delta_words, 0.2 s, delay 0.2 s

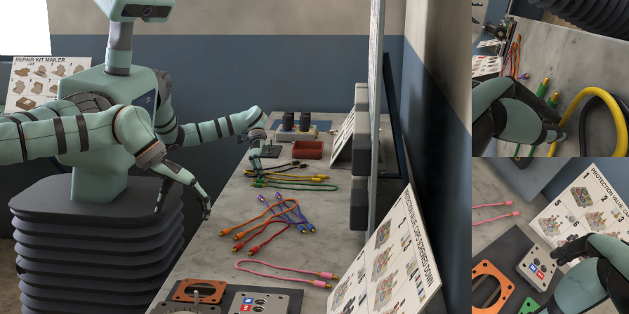R -114 454 1184, 0 100 0, 98 0 -19, 81, tips 13 -10 103, 18 89 104, 3 90 105. L 74 643 2007, 31 94 -16, 26 7 96, 0, tips 12 -33 106, 18 -44 106, 3 -45 107. Base. Camera 659, 0 28 96, 100 2 0

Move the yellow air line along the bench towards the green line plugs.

R right 0 tipaway 0 L right 0 open 31t500516499i500483498m500484498 B500500500
